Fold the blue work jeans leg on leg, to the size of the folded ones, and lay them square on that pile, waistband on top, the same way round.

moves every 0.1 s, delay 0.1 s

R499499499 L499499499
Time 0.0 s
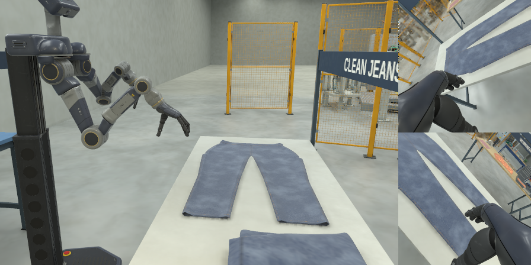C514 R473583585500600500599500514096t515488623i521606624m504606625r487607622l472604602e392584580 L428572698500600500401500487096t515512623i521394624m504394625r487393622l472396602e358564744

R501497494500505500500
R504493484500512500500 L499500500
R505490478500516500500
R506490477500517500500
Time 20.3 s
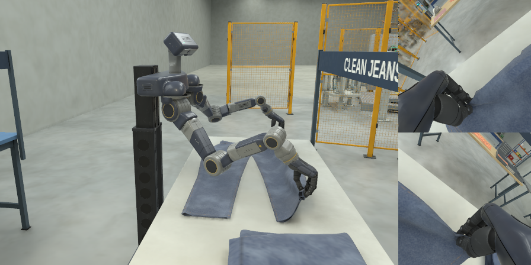C514 R596622527503600499599497484000t516537624i522551626m503549626r488548622l473549609e519612572 L626623748504600500401504515000t515463624i522449626m504449626r488453622l473451609e525596764

R481483502500500497500 L484483503500500498500
R480483501500500497500 L483484503500500497500
R480484501500500498500 L482484504500500497500
R481484502500500498500 L482484503499500498500
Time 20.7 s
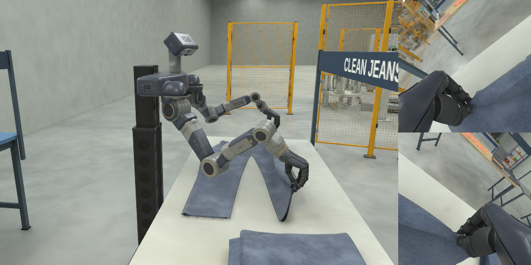C514 R588615528507600499598493484000t516537624i522551626m503549626r488548622l473549609e517614572 L619616749508600500401508515000t515463624i522449626m504449626r488453622l473451609e519598766

R482485501499500498500 L483486503499500498500
R488491500 L490491502
R495496499 L496496501
Le500496502
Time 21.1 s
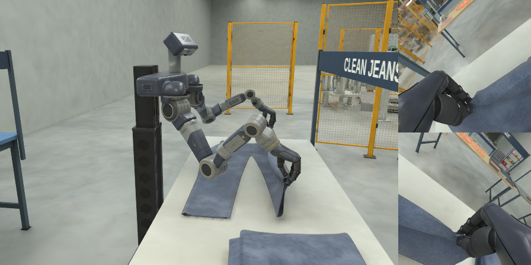C514 R583611529509600498598491484000t516537624i522551626m503549626r488548622l473549609e515615572 L615612750509600499402509515000t515463624i522449626m504449626r488453622l473451609e516599767

hold
hold
hold
hold
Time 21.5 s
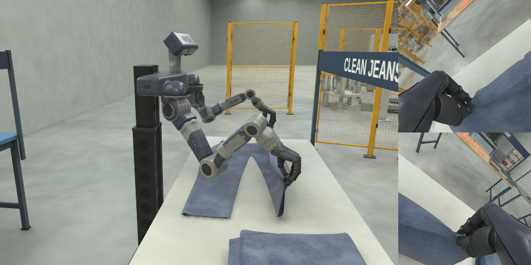C514 R583611529509600498598491484000t516537624i522551626m503549626r488548622l473549609e515614572 L615612750509600499402509515000t515463624i522449626m504449626r488453622l473451609e516598767

hold
hold
hold
hold
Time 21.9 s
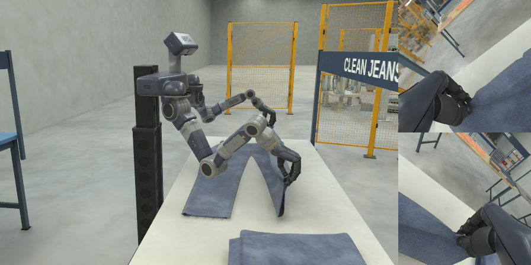C514 R583611529509600498598491484000t516537624i522551626m503549626r488548622l473549609e515614572 L615612750509600499402509515000t515463624i522449626m504449626r488453622l473451609e516598767

hold
hold
hold
hold
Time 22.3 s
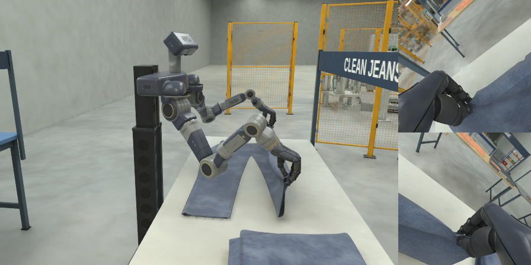C514 R583611529509600498598491484000t516537624i522551626m503549626r488548622l473549609e515614572 L615612750509600499402509515000t515463624i522449626m504449626r488453622l473451609e516598767

hold
hold
hold
hold
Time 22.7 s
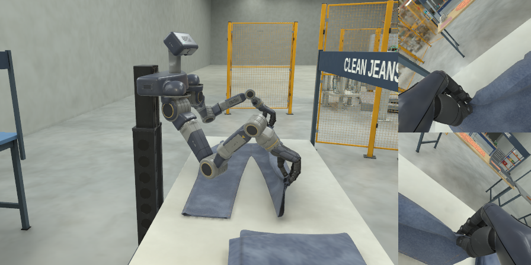C514 R583611529509600498598491484000t516537624i522551626m503549626r488548622l473549609e515614572 L615612750509600499402509515000t515463624i522449626m504449626r488453622l473451609e516598767

hold
hold
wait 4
R499500499500500499500
L499500501
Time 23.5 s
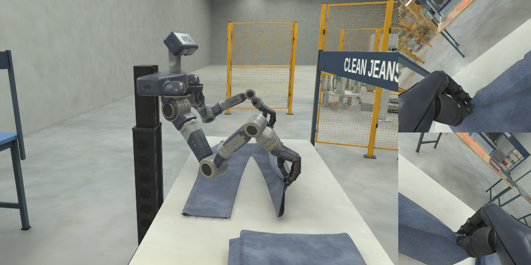C514 R583611529509600498598491484000t516537624i522551626m503549626r488548622l473549609e515615572 L615612750509600499402509515000t515463624i522449626m504449626r488453622l473451609e516598767

Re498496502 Le499496498
Re496492504 Le498493497
R499499499500500500500e495490505 Le497492496
Re494490506 Le497492495
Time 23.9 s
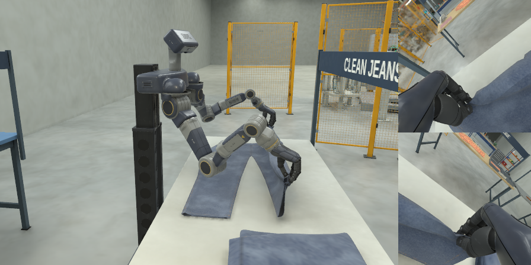C514 R583611529509600498598491484000t516537624i522551626m503549626r488548622l473549609e514612573 L615612750509600499402509515000t515463624i522449626m504449626r488453622l473451609e514596766

Re493489506 Le496491495
Re493488506 Le496490495
Re493488506 Le496489495
Re493488506 Le497490495
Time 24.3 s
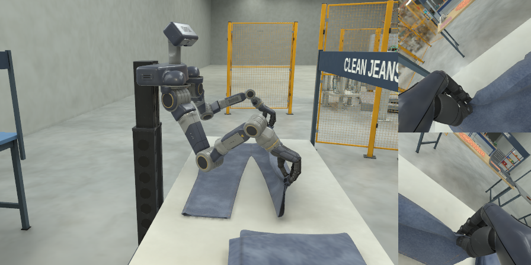C514 R583611529509600499598491484000t516537624i522551626m503549626r488548622l473549609e511607576 L615612750509600499402509515000t515463624i522449626m504449626r488453622l473451609e512591764

Re494489505 Le498491495
Re496490504 Le498492496
R499498500e497492503 L499498500e499493497
Re498495501 Le500495498
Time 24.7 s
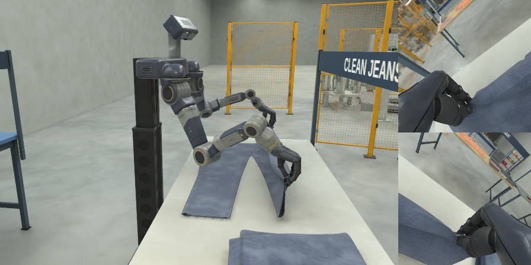C514 R583611529509600499598491484000t516537624i522551626m503549626r488548622l473549609e508603578 L615612750509600499402509515000t515463624i522449626m504449626r488453622l473451609e511588762

hold
R498499499
hold
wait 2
R497497500500500499500 L497497501500500499500
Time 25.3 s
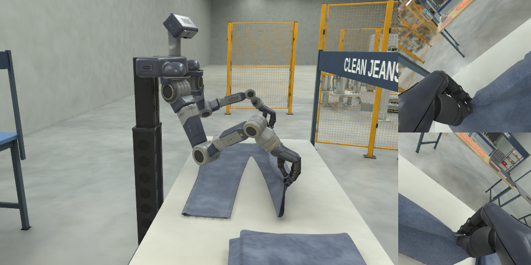C514 R583611529509600498598491484000t516537624i522551626m503549626r488548622l473549609e508602578 L615612750509600499402509515000t515463624i522449626m504449626r488453622l473451609e511588762

R487493501499500496500 L489493503500500496500
R476489501499500493500 L480488505499500492500t506458476
R470487502499500491500 L475486506499500490500
R469487502499500491500 L474486505499501490500
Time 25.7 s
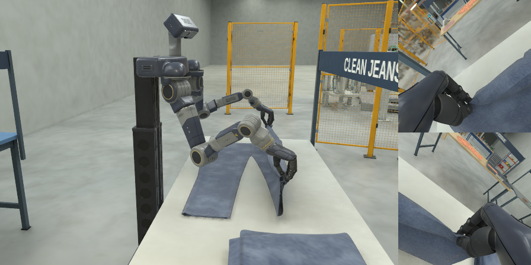C514 R577608530517599497597483485000t516537624i522551626m503549626r488548622l473549609e502606582 L610610751517598498403517515000t515463624i522448626m504449626r488453622l473451609e501593760

R470490502499500491500 L475488505499501491500
R471492502499500491500 L476490505498500491500
R470494503499500491500 L475493505498500491500
R469496503498500490500 L473495505499500491500e480522467
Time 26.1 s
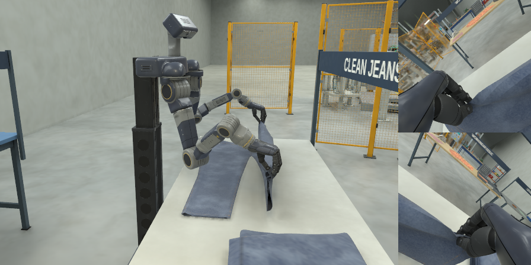C514 R565604531530595495594469485000t516537624i522551626m503549626r488548622l473549609e494611588 L599605753531595495406531515000t515462624i522448626m504449627r488453622l473451609e489600752

R468497503498500490500 L473495505499500491500e486524459
R468497503499500490500 L473496506499500490500e491522457
R469500503499500490500 L474498506499500490500e497519454
R469503503499500491500 L474501505499500491500e504517451
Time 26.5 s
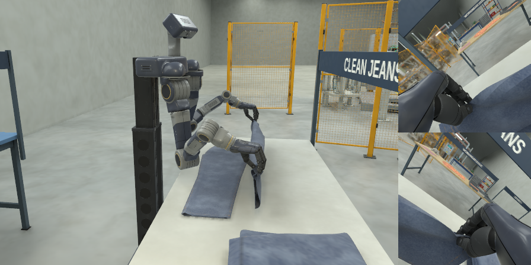C514 R552603533544589493588455486000t516538624i522551626m503549626r488548622l473549609e484614596 L588604755544590494412545514000t516462624i522448626m504449627r488453622l473451609e485610732

R469505503499500491500 L473503505498500491500e508512452
R469506503498500491500 L473505505498501491500e509508458
R469506503498500491500 L473505505499501491500e508505465
R472505503499500491500 L475505505499500491500
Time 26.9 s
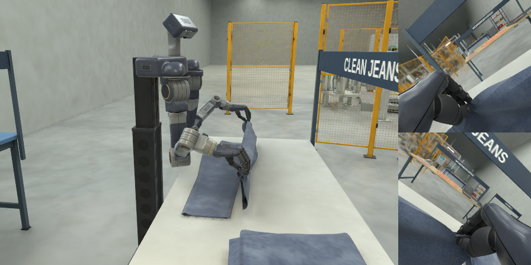C514 R540606535556583491582444487000t516538624i522551626m503548626r488548622l473549609e477615606 L578606757556582491419557513000t516462624i522448626m504449626r488453622l473451609e488614712

R482503502499500494500 L484502504
L494500502500500498500
hold
L499499501
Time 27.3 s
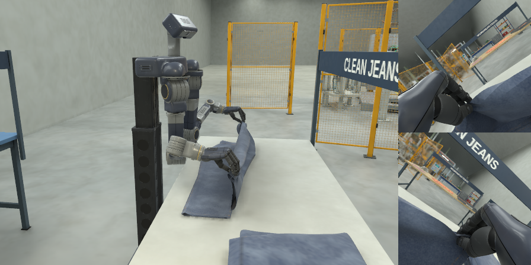C514 R534607536561578490578438488000t516538624i522551626m503548626r488548622l473549609e475614609 L573607758561578490423562513000t516462624i522448626m504450626r488453622l473451609e489615708

hold
hold
hold
hold
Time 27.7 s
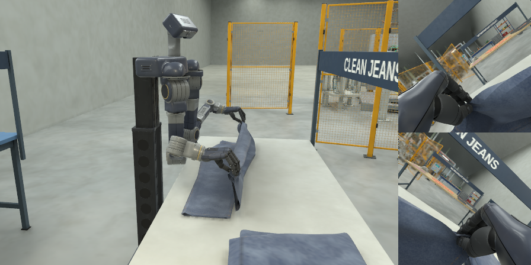C514 R534607536561579490578438488000t516538624i522551626m503548626r488548622l473549609e475614609 L573607757561578490423562513000t516462624i522448626m504450626r488453622l473451609e489615708

hold
hold
hold
hold
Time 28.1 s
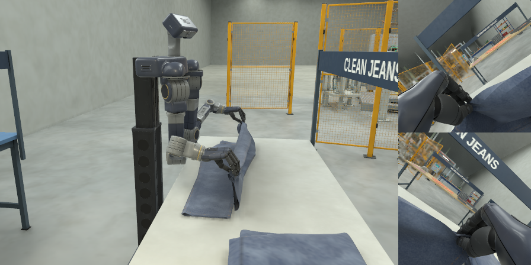C514 R534607536561579490578438488000t516538624i522551626m503548626r488548622l473549609e475614609 L573607757561578490423562513000t516462624i522448626m504450626r488453622l473451609e489615708

hold
hold
hold
hold
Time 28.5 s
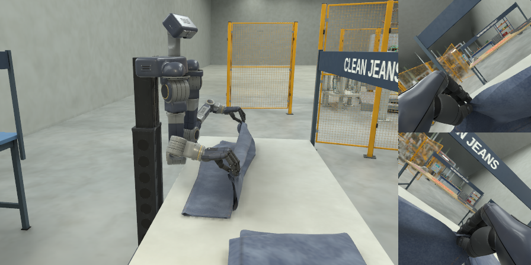C514 R534607536561579490578438488000t516538624i522551626m503548626r488548622l473549609e475614609 L573607757561578490423562513000t516462624i522448626m504450626r488453622l473451609e489615708

hold
hold
hold
hold
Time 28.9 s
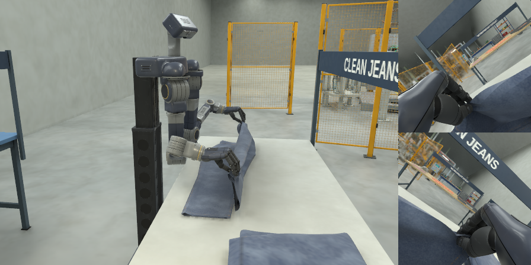C514 R534607536561579490578438488000t516538624i522551626m503548626r488548622l473549609e475614609 L573607757561578490423562513000t516462624i522448626m504450626r488453622l473451609e489615708

hold
hold
hold
hold
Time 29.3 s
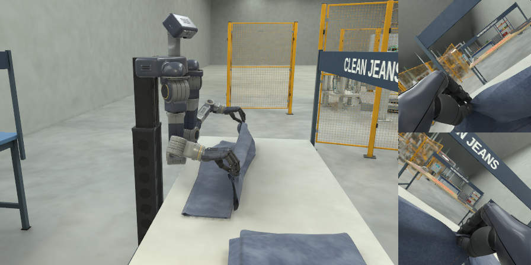C514 R534607536561579490578438488000t516538624i522551626m503548626r488548622l473549609e475614609 L573607757561578490423562513000t516462624i522448626m504450626r488453622l473451609e489615708

hold
hold
hold
hold
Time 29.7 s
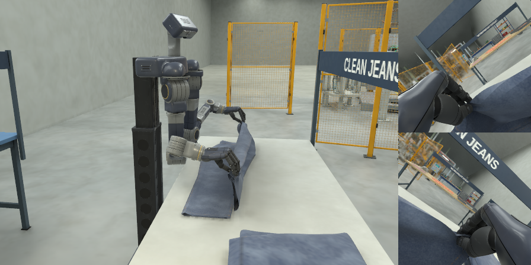C514 R534607536561579490578438488000t516538624i522551626m503548626r488548622l473549609e475614609 L573607757561578490423562513000t516462624i522448626m504450626r488453622l473451609e489615708

hold
hold
R489504500500501498500 L490502502500500498500
R480509501500501496500 L481507504499500496500
R476511502499500495500 L478509504499499494500
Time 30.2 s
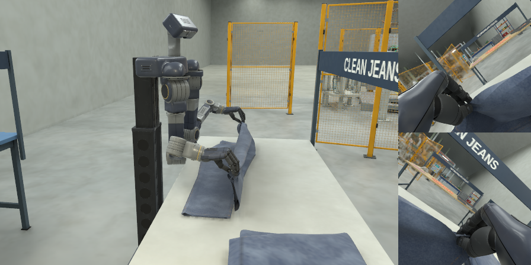C514 R532608536562578490576437487000t516538624i522551626m503548626r488548622l473549609e473614612 L570608758563577490424563513000t516462624i522448626m504450626r488453622l473451609e490615705

R476512502499500494500 L477509504499499494500
R477512502499500494500 L478509504499500495500
R477512502499500495500 L479509505500500496500
R478513502 L480511504500500497500
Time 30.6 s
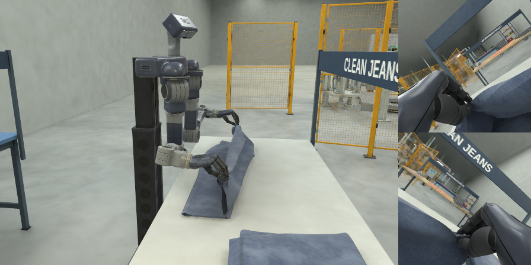C514 R522614538569572489571431488000t516538624i522551626m503548626r488548622l473549609e472614616 L561612759569572489429569511000t516462624i522447626m504450626r488453622l473451609e491614700

R480514502 L482514503t505459476
R480516503500500499500 L483514503
R480516503 L483514504
R481515502 L483515504
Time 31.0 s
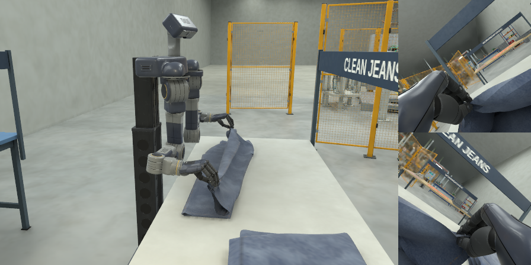C514 R514620539570571489570429488000t516538624i522551626m503548626r488548622l473549609e472613618 L553619760570571489430571511000t517459623i522448626m504452625r488453622l473451609e492614699

R481515502 L483515503
R482517502 L484516503
R483518502 L485517502e497500502
R483518502 L486518502e496500502
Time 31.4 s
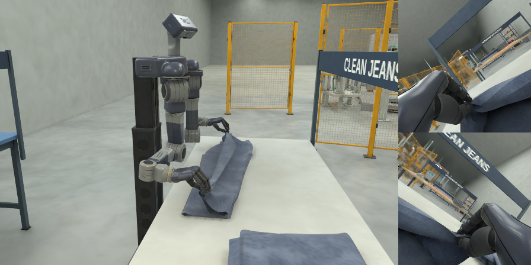C514 R506628541570570489569429488000t516538624i522551626m503548626r488548622l473549609e473613617 L547626761570571489430571511000t517459623i522448626m504452625r488453622l473451609e492614699

R484516502 L487517502
R490510501 L492510502
hold
hold
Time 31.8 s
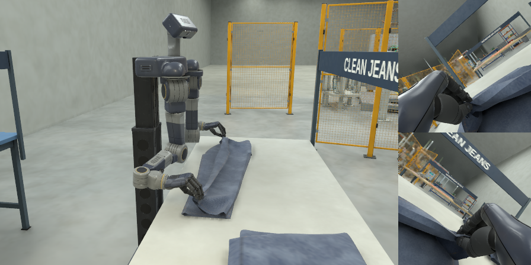C514 R501634542570570489569429488000t516538624i522551626m503548626r488548622l473549609e474614616 L543632762570571489430571511000t517459623i522448626m504452625r488453622l473451609e492614699

hold
hold
hold
hold
